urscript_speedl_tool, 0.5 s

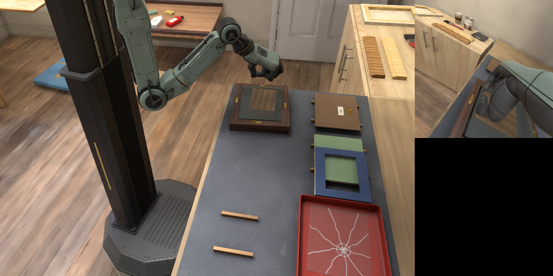R 190 737 1142, 7 98 21, 98 -3 -17, 7, tips 23 37 127, 24 72 128, 8 54 76, -13 51 67. Base. Camera 831, -3 67 74, 100 4 0

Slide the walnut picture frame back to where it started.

speedl(in_tool([-0.118, -0.006, -0.028, -0.01, 0.01, 0.00]), a=5)
rq_move(253)
set_thumb([0.000, 0.006, 0.004])
set_index([-0.001, -0.004, 0.007])
set_middle([0.000, -0.001, 0.027])
set_ring([0.000, -0.004, 0.025])
set_base([0.000, 0.000, 0.000])
